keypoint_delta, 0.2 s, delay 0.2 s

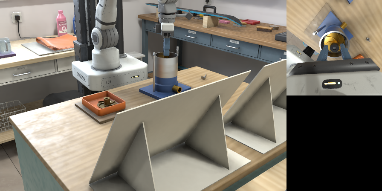R 94 342 1264, 0 100 0, -1 0 -100, 38. Camera 532, 0 39 92, 100 0 0

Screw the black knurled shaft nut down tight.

R500500500500501475500501523
